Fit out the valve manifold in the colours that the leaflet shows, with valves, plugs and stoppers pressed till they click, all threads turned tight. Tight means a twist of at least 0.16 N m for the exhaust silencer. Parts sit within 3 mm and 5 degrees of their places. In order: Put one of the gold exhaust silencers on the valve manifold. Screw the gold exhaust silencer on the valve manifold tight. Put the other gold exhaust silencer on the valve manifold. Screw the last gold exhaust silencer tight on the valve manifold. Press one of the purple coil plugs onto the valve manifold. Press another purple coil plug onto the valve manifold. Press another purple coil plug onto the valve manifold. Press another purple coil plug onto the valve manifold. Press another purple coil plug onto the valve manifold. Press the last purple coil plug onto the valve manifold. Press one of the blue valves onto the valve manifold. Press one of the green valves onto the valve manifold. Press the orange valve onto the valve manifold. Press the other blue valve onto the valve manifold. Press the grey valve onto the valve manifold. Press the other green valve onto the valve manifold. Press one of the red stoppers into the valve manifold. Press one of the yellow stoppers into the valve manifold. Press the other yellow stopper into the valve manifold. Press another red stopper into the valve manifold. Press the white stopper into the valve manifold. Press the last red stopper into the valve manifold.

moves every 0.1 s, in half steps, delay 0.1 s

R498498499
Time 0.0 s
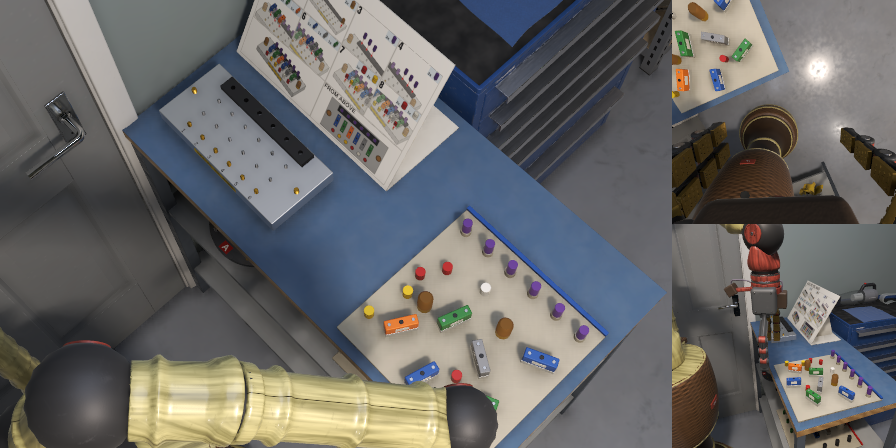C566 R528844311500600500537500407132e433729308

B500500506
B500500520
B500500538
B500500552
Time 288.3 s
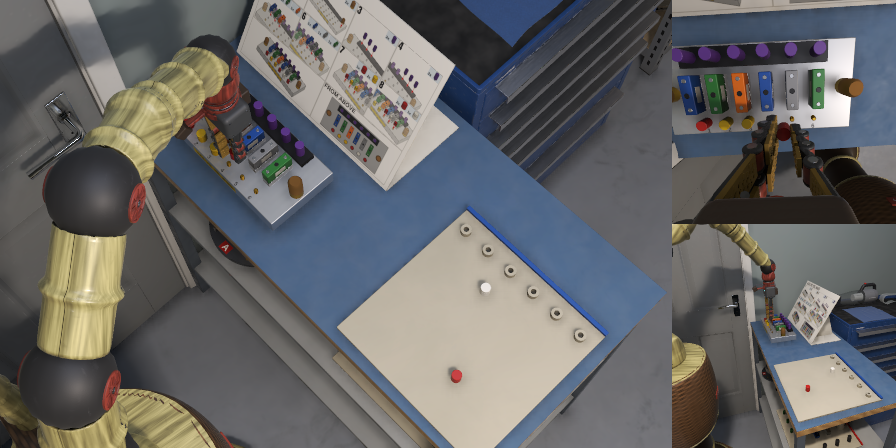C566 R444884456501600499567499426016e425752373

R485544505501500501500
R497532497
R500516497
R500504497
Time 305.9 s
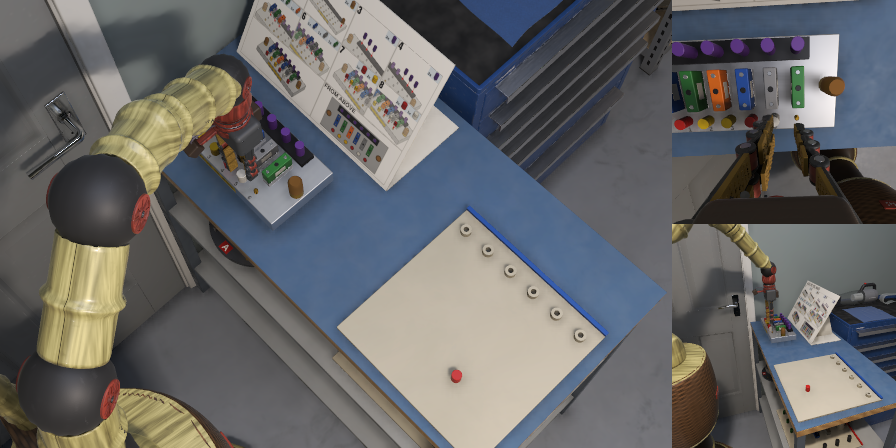C566 R454882446500600501567500426026e428748366

R574500425
R573506423
R573508420
R573508420
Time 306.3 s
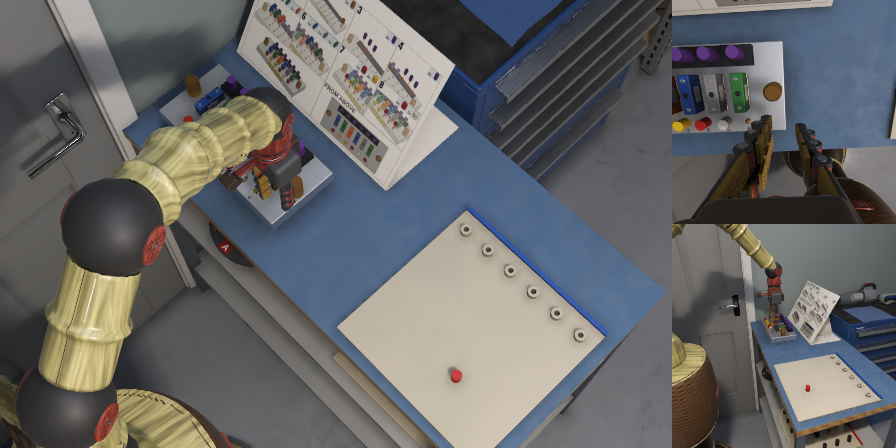C566 R471882428499600501567501426030e435744355

R574508422
R574508422
R574510422
R574510422
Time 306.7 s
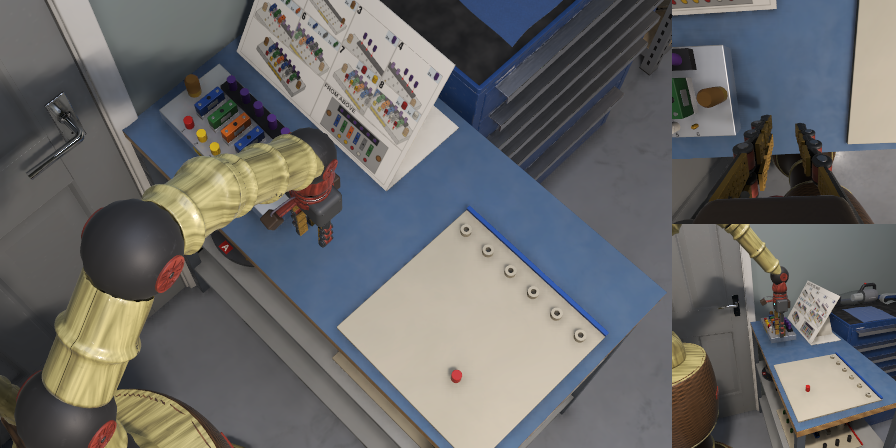C566 R487885412499600501567501426030e442744349

R574510422
R574512422
R572512422
R573512423
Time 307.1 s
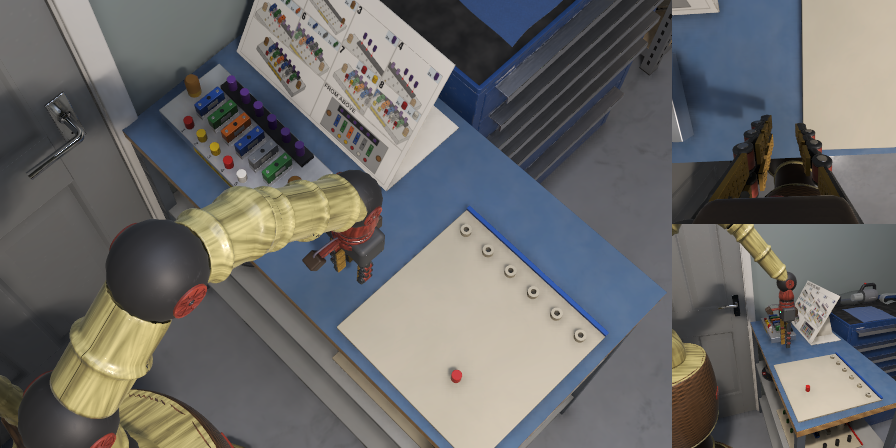C566 R503888396499600501567501426030e449744343

R574512422
R574512422
R574512422
R574512422
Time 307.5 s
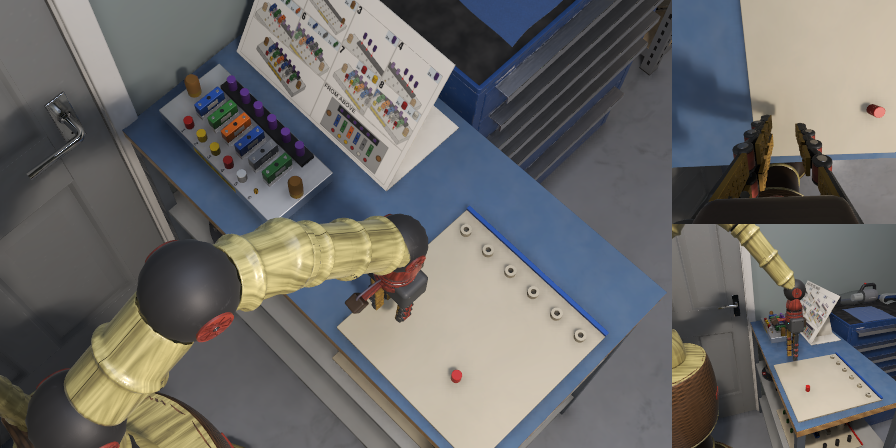C566 R518890380499600501567501426030e458747338

R573514423
R568514429
R559514438
R548510449
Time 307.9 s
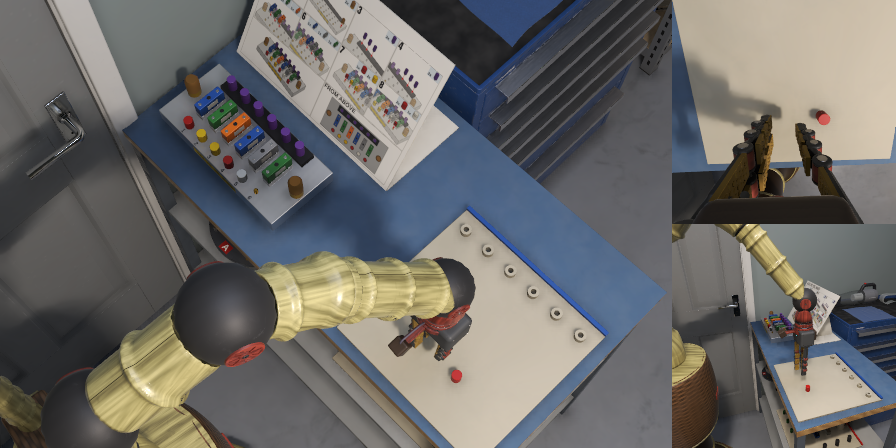C566 R533894365499600501567502426030e467750333

R536506462
R523504475
R511502486
R503498494
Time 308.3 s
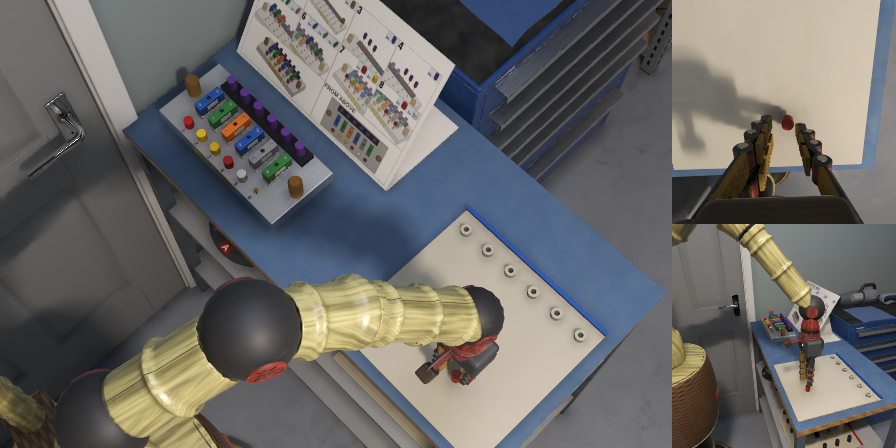C566 R540896358499600501567501426030e470752331

hold
R500496500499500499500
hold
hold
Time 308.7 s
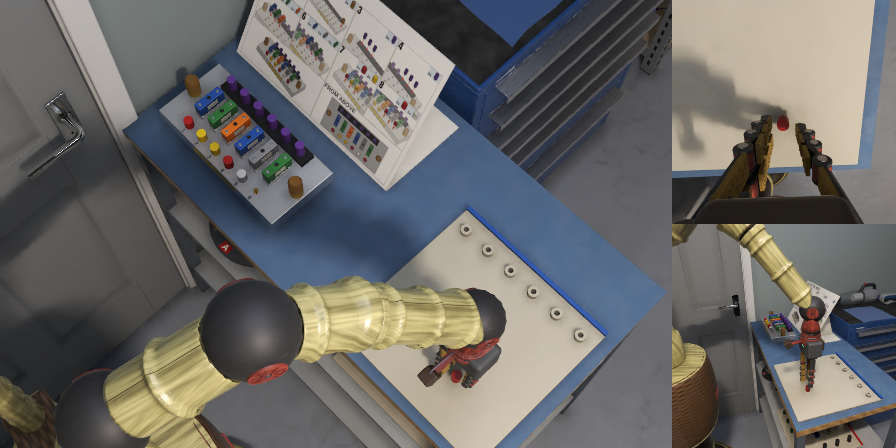C566 R541896358500600500567500426030e470752331

hold
hold
R496498502
hold
R496496502
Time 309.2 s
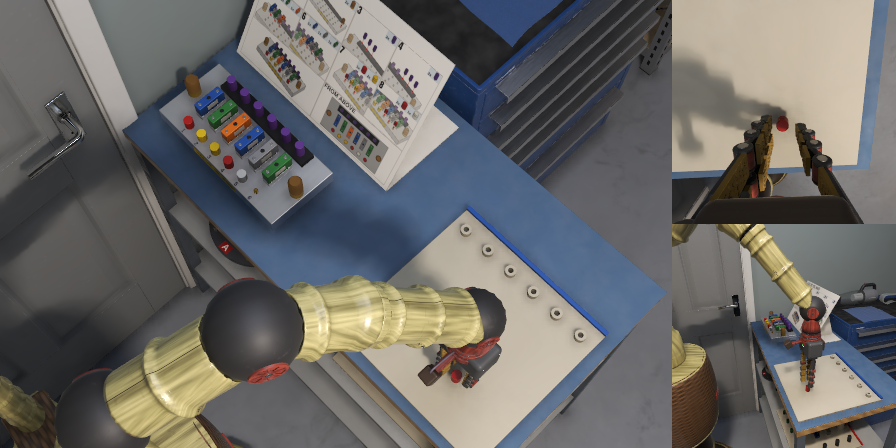C566 R541896358500600500567500426030e470752331

R497496500
hold
hold
R499514499
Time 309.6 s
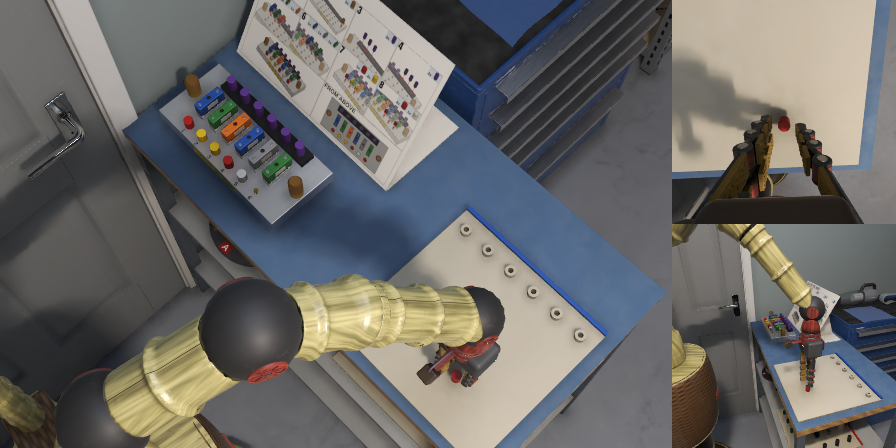C566 R540896358500600500567500426030e470752331

R499530499
R499528499
R500514500
R497508500
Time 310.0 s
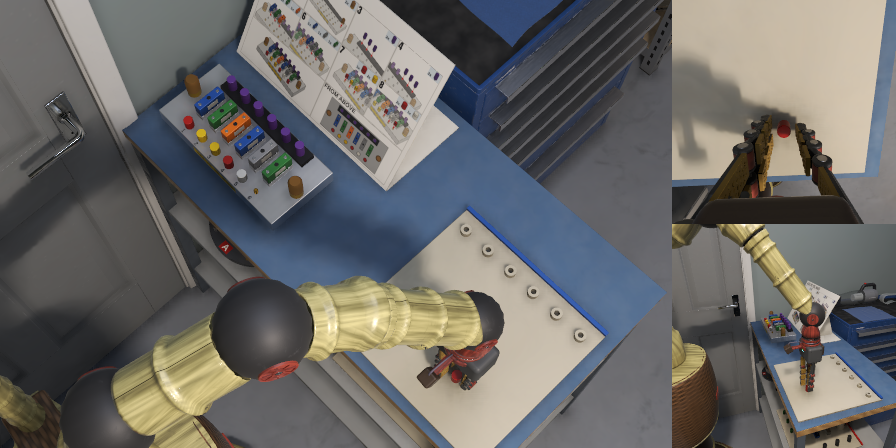C566 R541901358500600500567500426030e473755332

R496508499
hold
R499500499
R499498499500500500470
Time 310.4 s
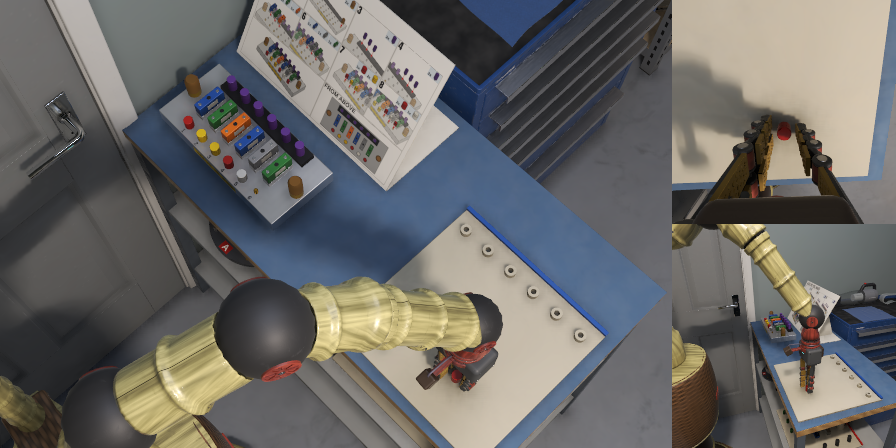C566 R540903358500600500567500426030e474756333

hold
hold
hold
hold
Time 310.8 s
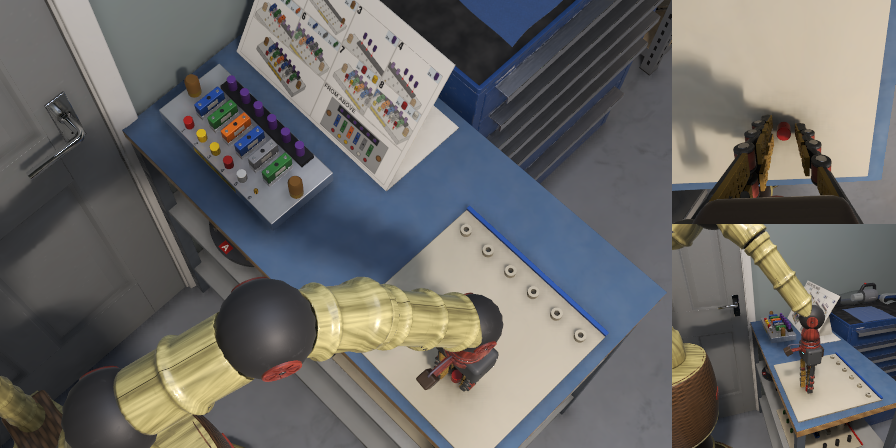C566 R540903358500600500567500426023e474756333

hold
hold
hold
hold
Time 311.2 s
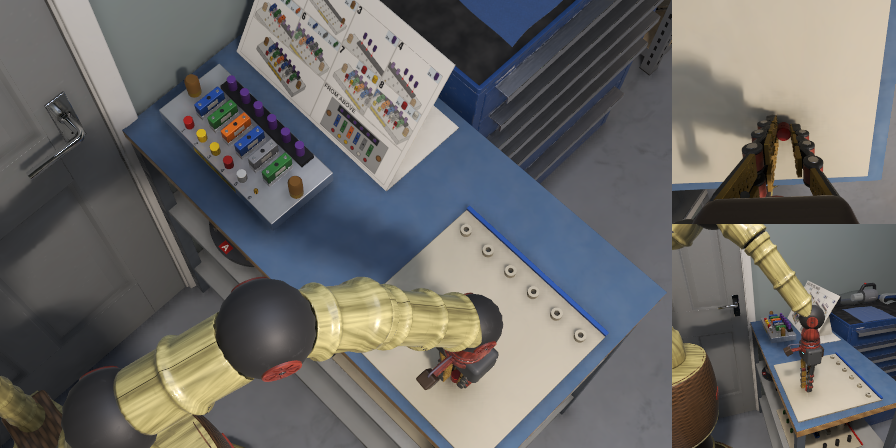C566 R540903358500600500567500426016e474756333

hold
R497478500
R493458504
R479440519
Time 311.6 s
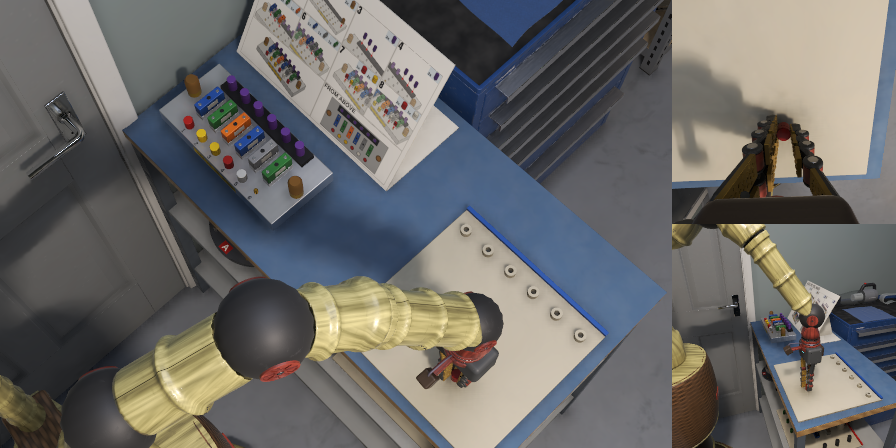C566 R540899358500600500567500426016e471754332

R458440535
R442450555500500500500
R428464570
R421476577
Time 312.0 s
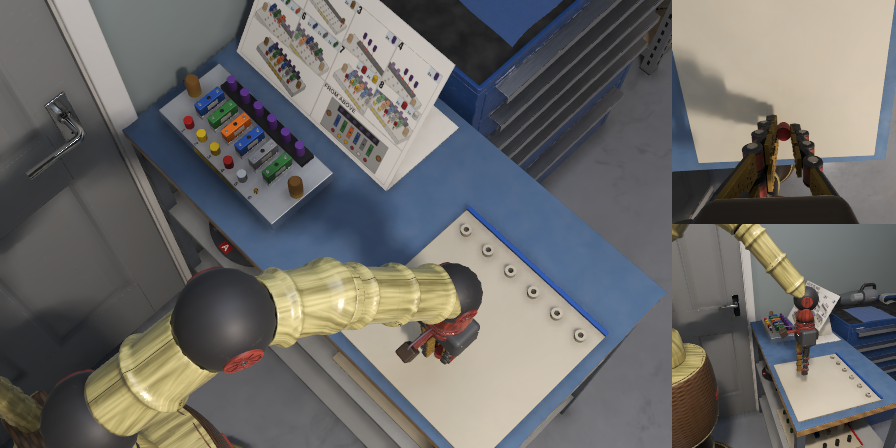C566 R529889369501600500567499426016e461747335

R421482577
R421484577
R420486576
R421484577
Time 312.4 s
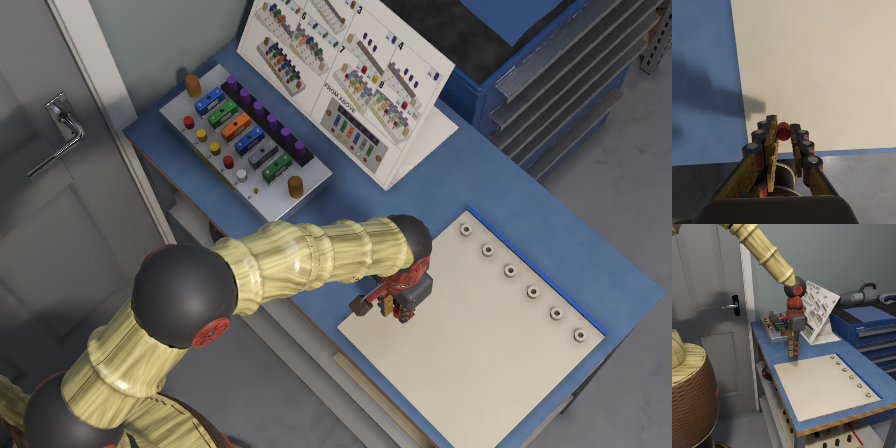C566 R513886386501600499567499426016e451744340

R420486576
R420486576
R420486576
R423486576
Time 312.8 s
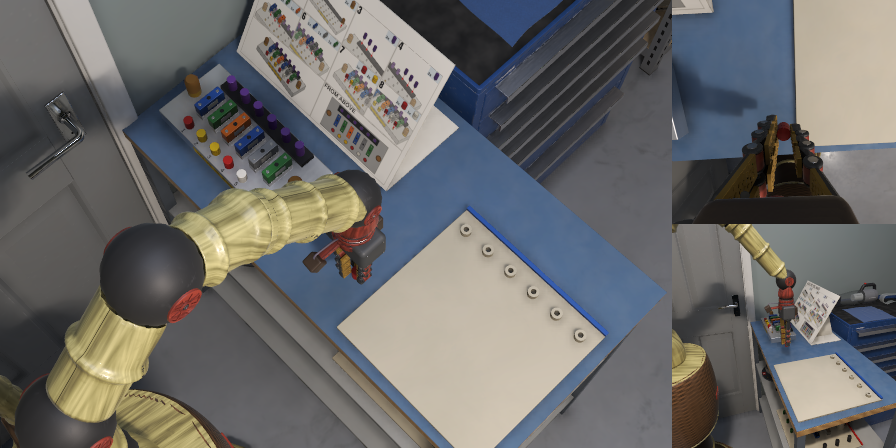C566 R496884402501600499567499426016e443743345

R423488576
R421488577
R421488577
R420488576
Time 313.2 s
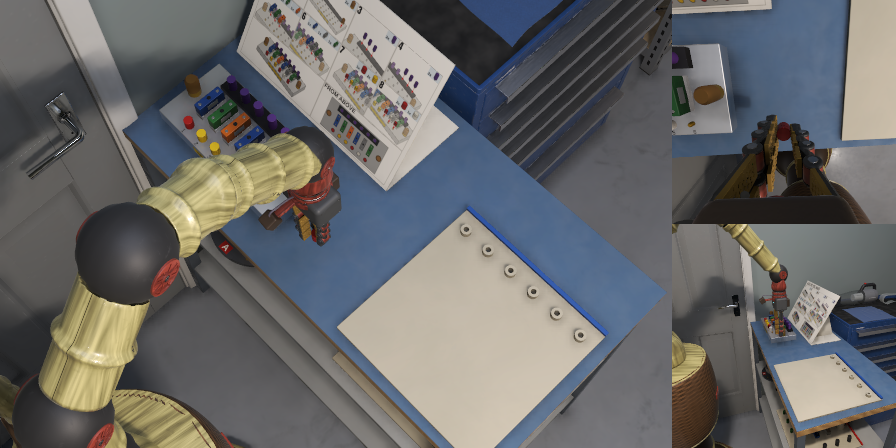C566 R479882419501600499567499426016e437743352

R420490576
R421494577
R424498574
R432514565
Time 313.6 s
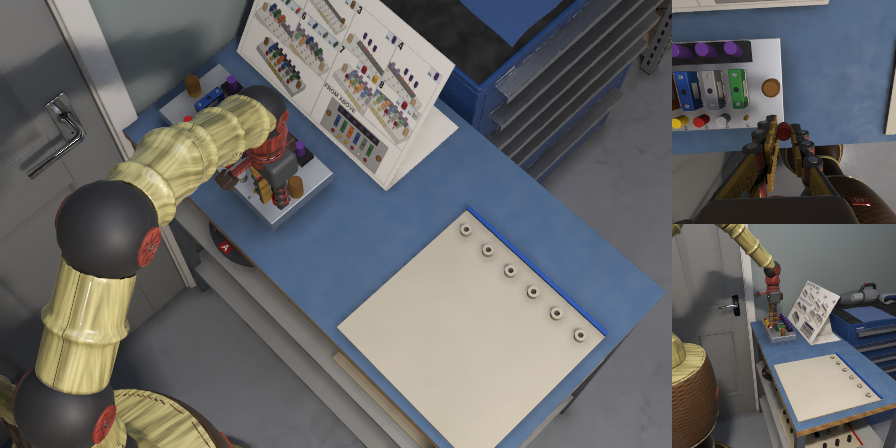C566 R462881435501600499567499426016e431745360

R445532552
R468544531
R486544512
R497532500
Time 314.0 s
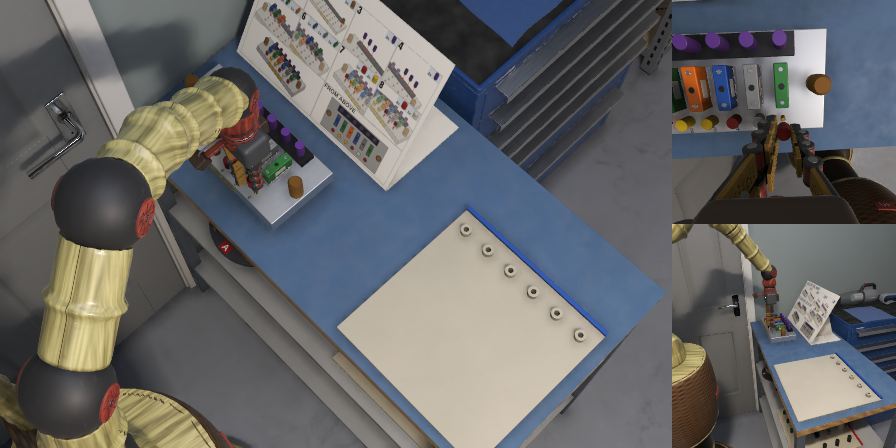C566 R455889443500600499567499426016e429750368

R500518497
hold
R500500497
hold
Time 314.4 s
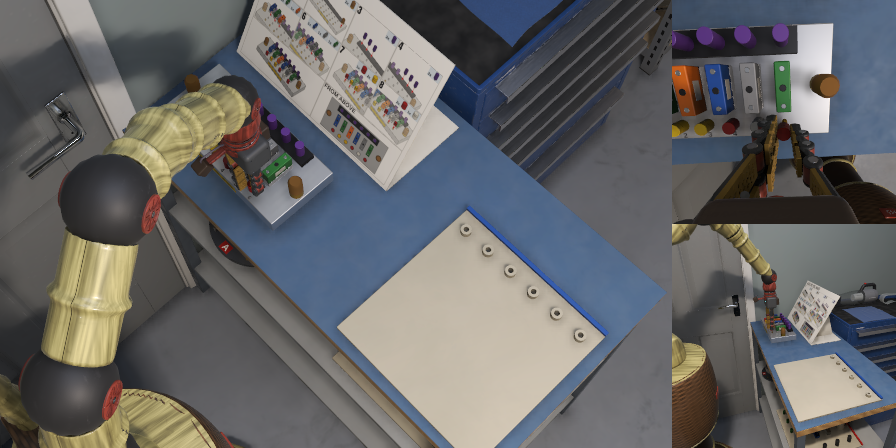C566 R455892443500600500567500426016e430751369

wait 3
R501496496
hold
R501496496
hold
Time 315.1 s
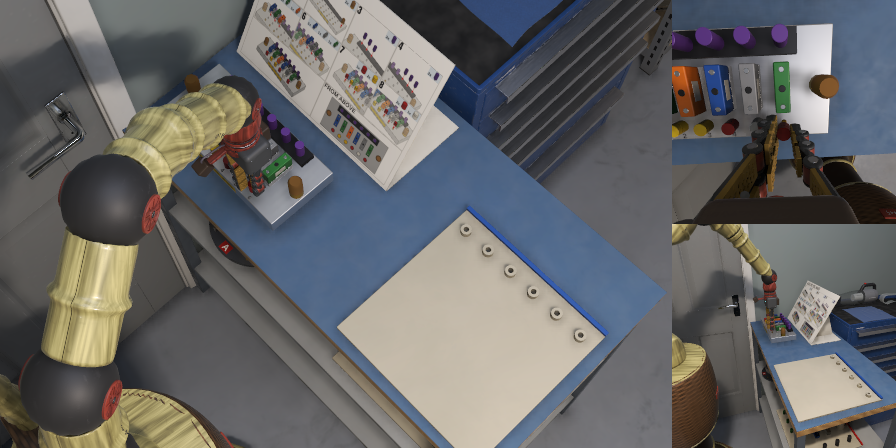C566 R455892443500600500567500426016e430751369

hold
hold
R500500497
R501504499
R503508500
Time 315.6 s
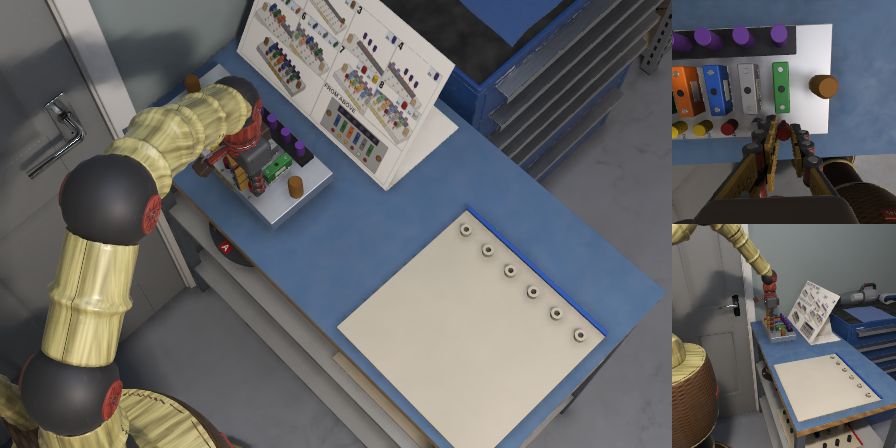C566 R455893443500600500567500426016e430752369

R503508500
R501512499
R498514496
R498518496
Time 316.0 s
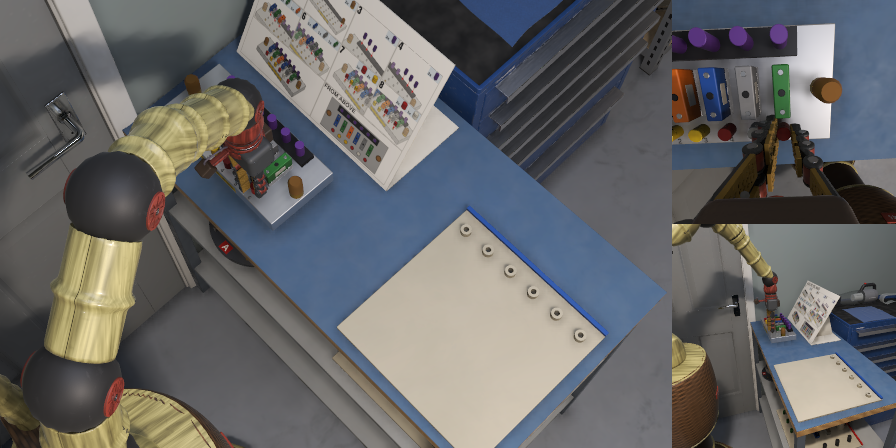C566 R455896443500600499567500426016e431753371

R500518497
R500522497
R500526497
R500526497500500500500
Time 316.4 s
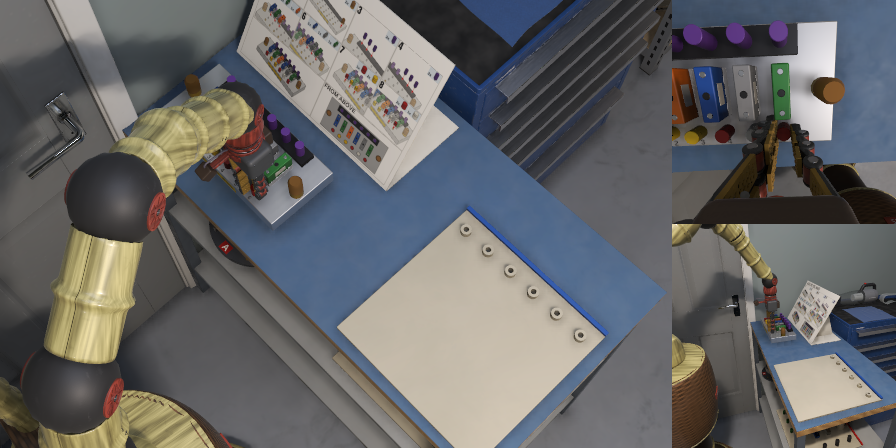C566 R455897443500600500567500426016e431754372

R500524497
R500516497
R500506497
R498498496
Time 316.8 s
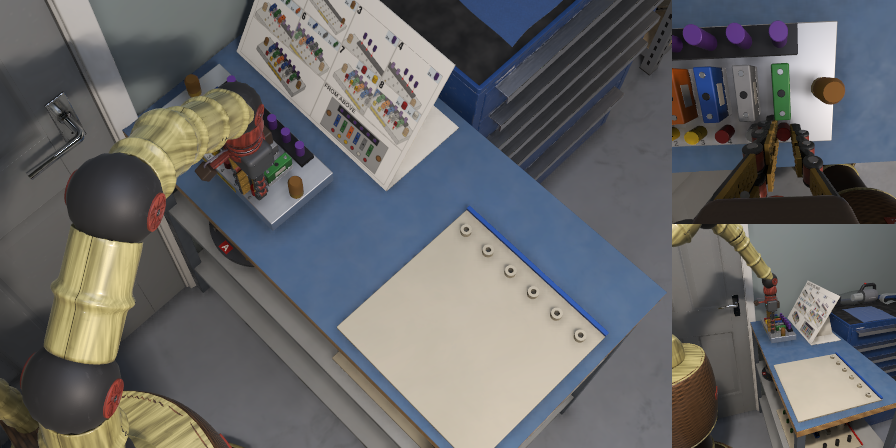C566 R455897443500600500567500426016e431754372

R498492496
hold
hold
R500492497500500500510
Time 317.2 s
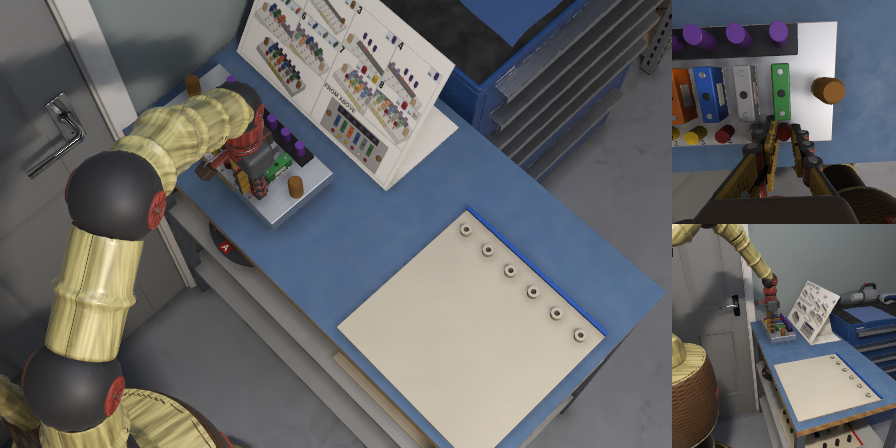C566 R455897443500600500567500426016e431753371

hold
hold
hold
R498496496
hold
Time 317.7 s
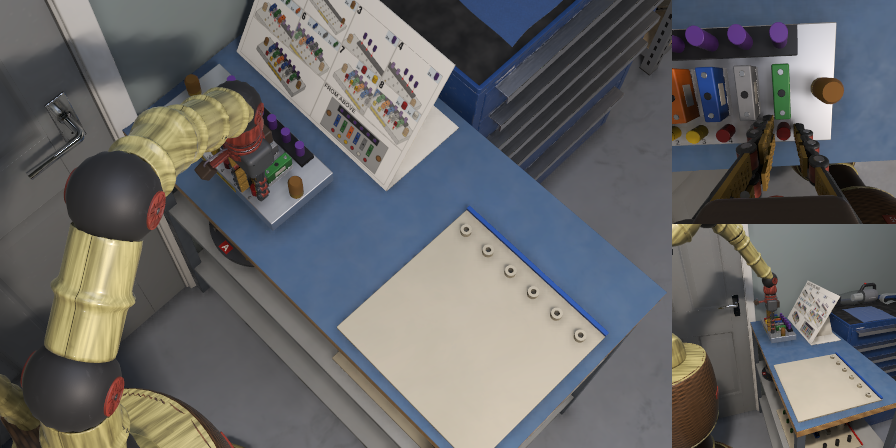C566 R455896443500600500567500426026e431753371

hold
hold
R500480497
R500460497
R499438499
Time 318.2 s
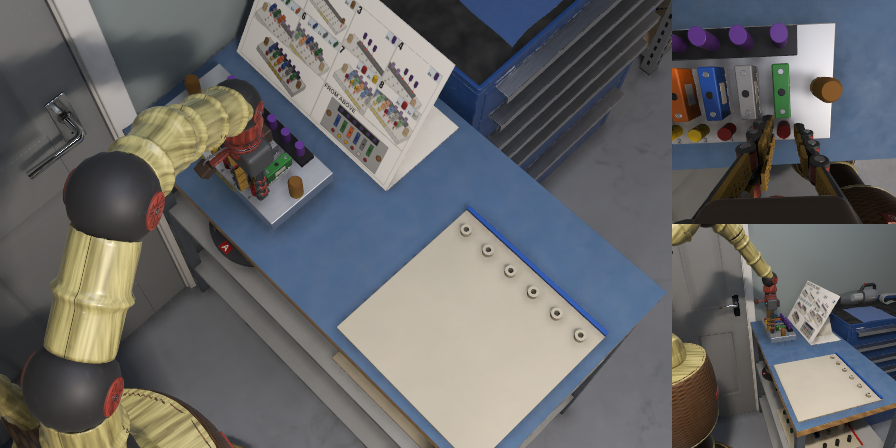C566 R455892443500600500567500426026e430751369

R493426502500500500540
R481418517500500500540
R468418531500500500540
R461430538499500501540
